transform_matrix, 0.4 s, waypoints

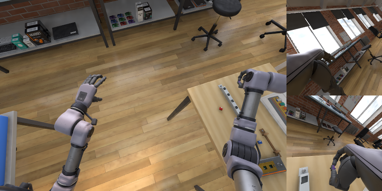R 643 -459 52, 0 1 -100, 97 -23 0, 4, tips 15 31 108, 22 55 110, 5 45 63, -12 43 55, -28 40 51. L 428 271 108, 63 -10 -77, -77 5 -63, 96, tips 15 12 123, 26 -105 124, 5 -106 125, -16 -106 122, -40 -102 103. Base. Camera 215 11 683, 36 7 -93, 20 -98 0
right matrix: 0.226 0.974 0.003 0.643 0.974 -0.226 0.013 -0.459 0.013 0.000 -1.000 0.052; gripper: 0.004; thumb: 0.015 0.031 0.108; index: 0.022 0.055 0.110; middle: 0.005 0.045 0.063; ring: -0.012 0.043 0.055; little: -0.028 0.040 0.051
left matrix: -0.097 -0.774 0.626 0.428 -0.994 0.045 -0.098 0.271 0.048 -0.632 -0.774 0.108; gripper: 0.096; thumb: 0.015 0.012 0.123; index: 0.026 -0.105 0.124; middle: 0.005 -0.106 0.125; ring: -0.016 -0.106 0.122; little: -0.040 -0.102 0.103
base: 0.000 0.000 0.000

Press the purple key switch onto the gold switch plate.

right matrix: 0.226 0.974 -0.008 0.621 0.959 -0.224 -0.172 -0.484 -0.169 0.031 -0.985 0.051; gripper: 0.000; thumb: 0.016 0.038 0.105; index: 0.021 0.048 0.105; middle: 0.005 0.044 0.063; ring: -0.012 0.042 0.056; little: -0.027 0.040 0.051
